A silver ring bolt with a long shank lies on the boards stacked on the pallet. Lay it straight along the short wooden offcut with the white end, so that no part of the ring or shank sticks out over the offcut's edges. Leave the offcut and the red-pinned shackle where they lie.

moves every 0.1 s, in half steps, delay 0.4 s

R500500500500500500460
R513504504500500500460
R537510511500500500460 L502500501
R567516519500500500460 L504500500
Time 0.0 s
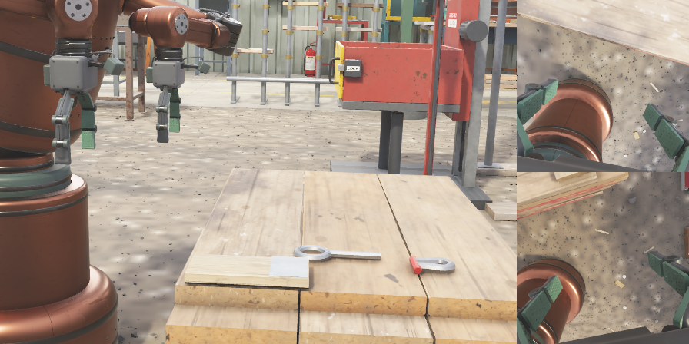C512 R418560579500600500493500400138e333475560 L448568683500600500494500400138e473510768

R590522525500500500460 L508500502
R603526530500500500460 L509498500
R611528531500500500460 L509498500
R614528530499500497460 L509500500
R614528530499500497460 L511500501
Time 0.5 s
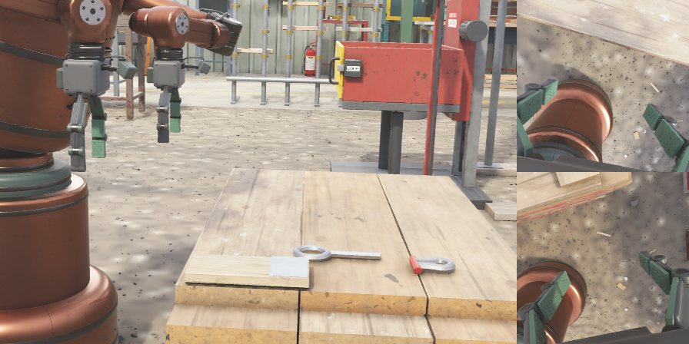C512 R426562581500600500494500400112e340474557 L448568683500600500494500400138e473510768

R614528530e691388560 L511500501
R614528530e683410577 L511498501
R612530534e665446581 L509500500
R610530535 L507500499
R599526530 L506500501
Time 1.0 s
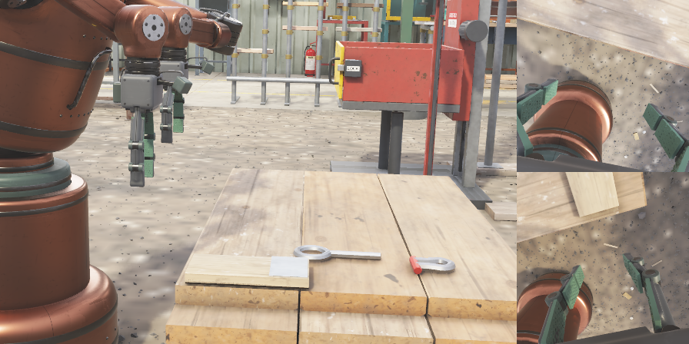C512 R449569587499600499493499400067e376456556 L450568683500600500493500400138e473509769

R585522525 L506498501
R558514519 L504498500
R531508510
R511502505501500498500
hold
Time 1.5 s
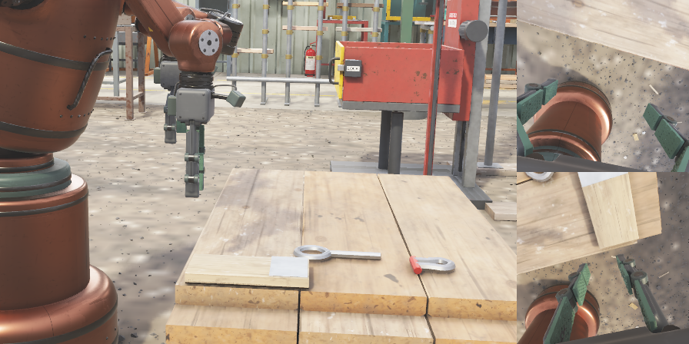C512 R473575593499600499493499400049e412443573 L452568682500600500494500400138e473509769

hold
hold
R498496499 L499498502
Re491504491 L499496502e504504500
Re486512487 Le511510496
R500498500e481520480 L500498500e517518493
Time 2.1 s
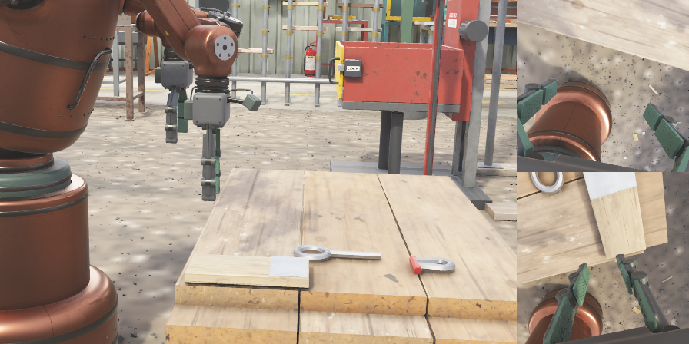C512 R479576595500600500493500400049e420444578 L453568682500600500494500400138e473509769

Re476528475 Le522524491
Re472534471 Le526528488
Re471542468 Le528532487
Re469546467 Le529534485
Re471550468 Le527532484
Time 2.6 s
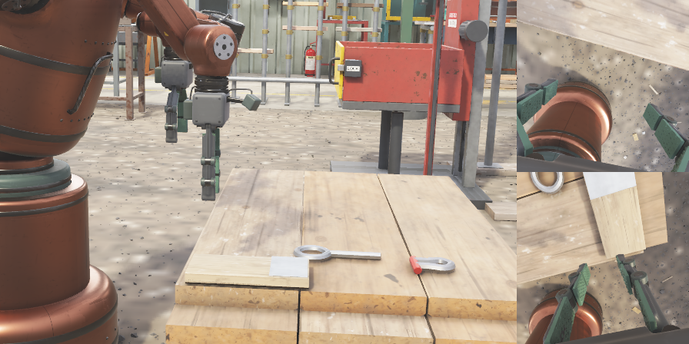C512 R478576595500600500493500400049e418446576 L453568683500600500494500400138e475510769

R500500500e474548472 Le525528485
Re478544476 L498500499e519524487
R499502502e485534484 Le514518489
Re492522489
hold
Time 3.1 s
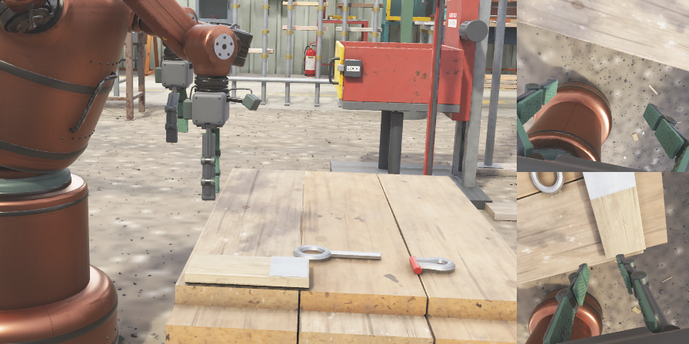C512 R478576595500600500493500400049e412455570 L453568682500600500494500400138e480517766

hold
hold
R500500500
hold
hold
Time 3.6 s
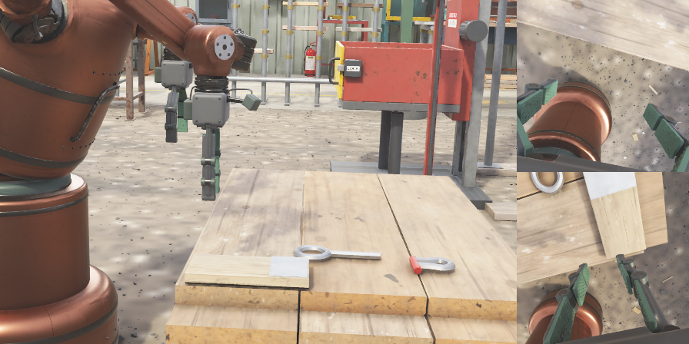C512 R479576595500600500493500400049e408462566 L453568682500600500494500400138e483521764

R500498500
Re492512494 Le506506496
Re490524489 Le512512494
R499502502
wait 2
R498498499
hold
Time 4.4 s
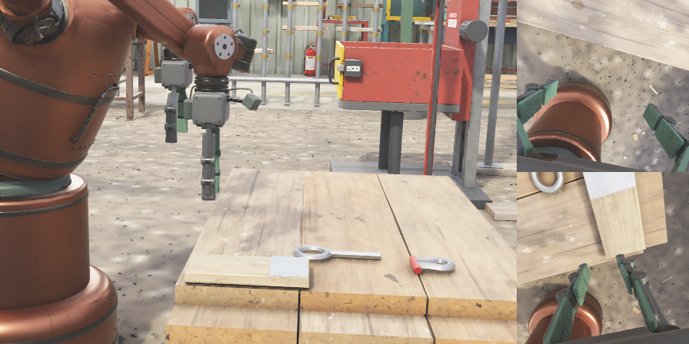C512 R478576595500600500493500400049e408463565 L453568682500600500494500400138e484522764

hold
hold
hold
R501498498
R504496491499502497500
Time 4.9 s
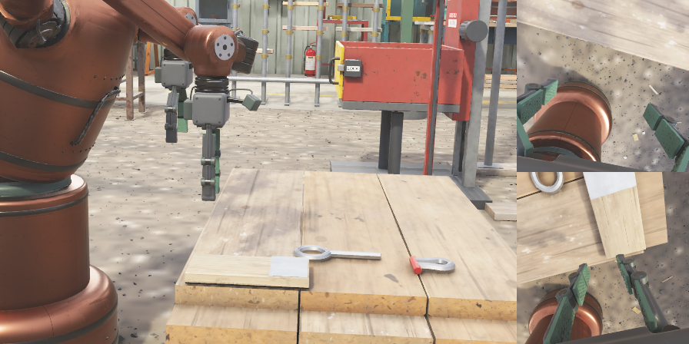C512 R478576595500600500493500400049e407465564 L453568682500600500494500400138e485522764

R507490481499504497500
R510486469498506495500
R514482458496508494500
R516480448495510491500
R519476438495512491500
R519474432495514491500
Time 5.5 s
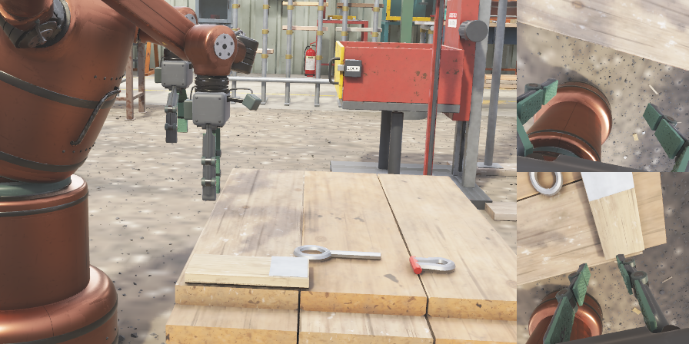C512 R479576593501600500492500400049e406465564 L453568682500600500494500400138e485522764

R518474425495514491500
R516476421496516489500
R513480417496516489500e458540477
R511486417498518490500e459550474
R510494418500518491500e465560476
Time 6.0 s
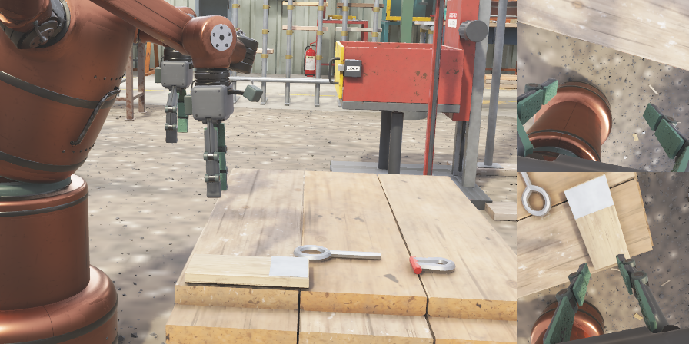C512 R482571582506600497485498401049e399469561 L453568682500600500494500400138e485522764

R510502423502518492500e469572476
R510512427503518493500e475578479
R511522441504516495500e484580483
R514530451506516496500e495586487
R517540464507514499500e506594492 Le499502497
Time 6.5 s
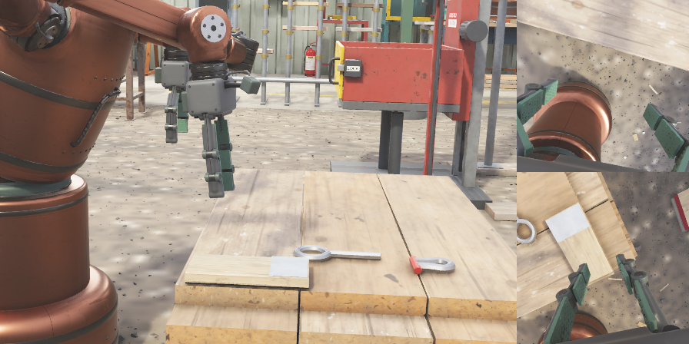C512 R485567565513599494473498404049e391477556 L453568682500600500494500400138e485522763

R523550480507510499500e520598496
R532556498508506502500e532596502
R540560515510504503500e542600509
R548562530509500504500e557594516
R555560546509496504500e567590523
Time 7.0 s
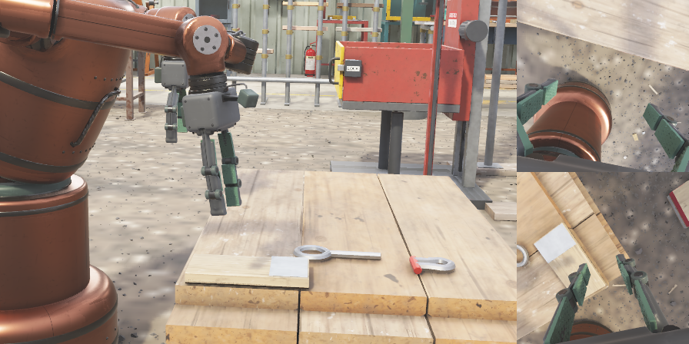C512 R488572551516599497461503408049e388496553 L453568682500600500494500400138e485523763

R562556561508492506500e575580529
R568550575506490505500e587574535
R573544584505488507500
R576534592504486506500
R576524596501484507500
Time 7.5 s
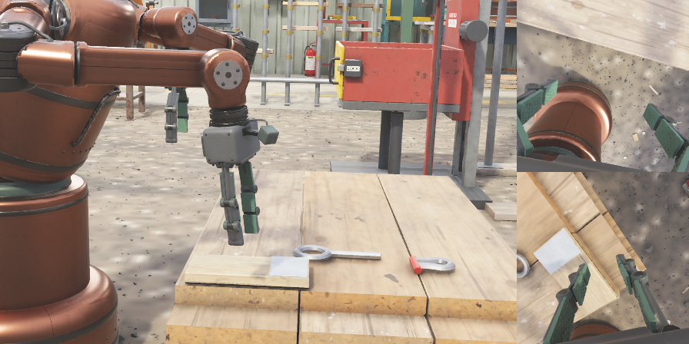C512 R496585554513599504459509409049e398516555 L453568682500600500494500400138e485523763

R573516602499482506500
R571506601497482505500
R568498599496482505500
R565490596494482504500
R561486591494482504500e578498555
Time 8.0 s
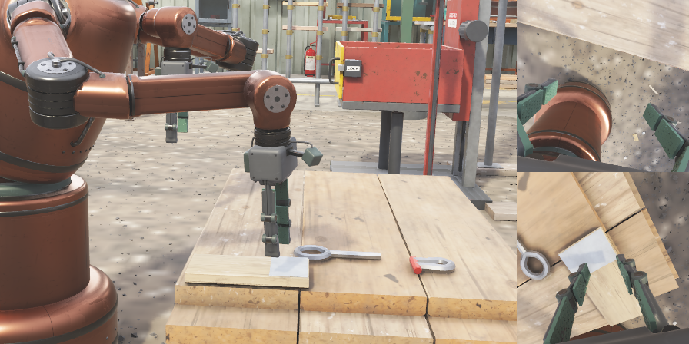C512 R512595572507599509467511406049e418530564 L453568682500600500494500400138e485523763

R555482584493482501500
R548478576493484501500
R541478566493486501500
R535478557493488501500
R529480547494490499500
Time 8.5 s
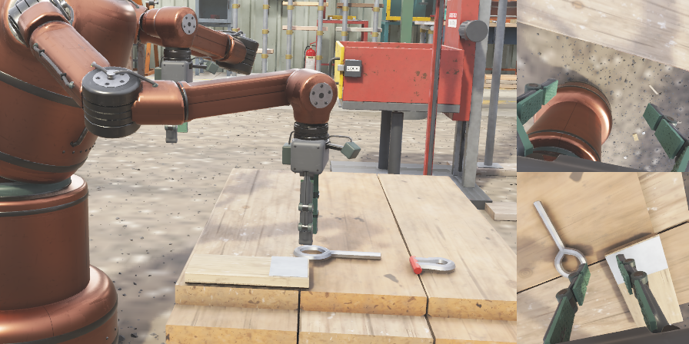C512 R527595593501600507480507402049e437534576 L453568682500600500494500400138e485523763

R522482537496492500500
R514488527496494500500
R510492516
hold
hold
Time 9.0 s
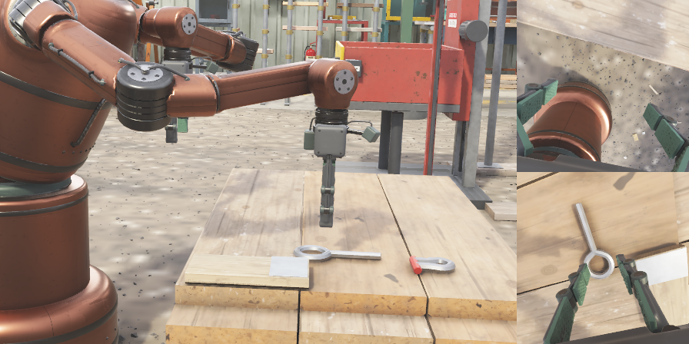C512 R536590607500600502490502400049e449533586 L453568682500600500494500400138e485523763

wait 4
R497498501
hold
hold
R500498500
hold
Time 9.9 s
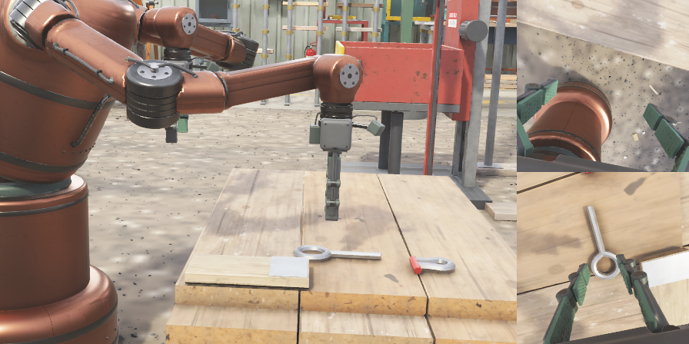C512 R539589610500600500493500400049e452532589 L453568682500600500494500400138e485523763

hold
R504512500
R512534499e506504510
R519560498
R523578498
R521580499501502498500
R516574499
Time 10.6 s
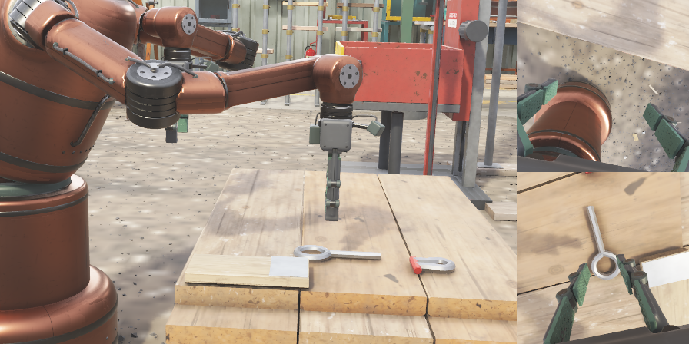C512 R539590610500600500493500400049e452532589 L453568682500600500494500400138e485523763

R509560500
R504546500
R502530501
hold
hold
